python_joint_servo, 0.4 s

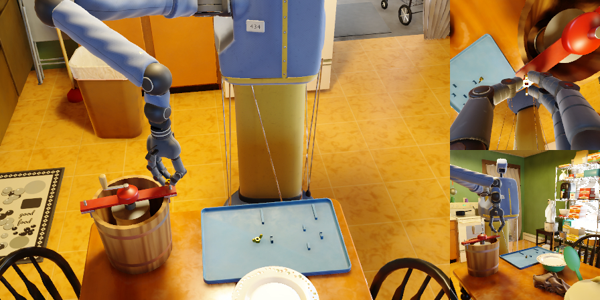R joints 114 51 -120 115 -73 9 -91, 688 -326 293, 1 1 -100, -46 -89 -1, 6, tips 0 -15 177, 15 13 178, -15 15 178. Torso joints 782. Base. Camera 1951 -16 1436, -77 -8 -63, -6 100 -5
arm.servo_j([1.995, 0.884, -2.100, 2.010, -1.277, 0.151, -1.589])
arm.gripper.move(0.006)
arm.move_thumb(0.000, -0.015, 0.177)
arm.move_index(0.015, 0.013, 0.178)
arm.move_middle(-0.015, 0.015, 0.178)
torso.move(0.782)
base.move(0.000, 0.000, 0.000)

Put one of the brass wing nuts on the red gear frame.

arm.servo_j([1.984, 0.882, -2.102, 2.006, -1.271, 0.143, -1.590])
arm.gripper.move(0.000)
arm.move_thumb(0.000, -0.008, 0.174)
arm.move_index(0.015, 0.009, 0.177)
arm.move_middle(-0.015, 0.008, 0.175)
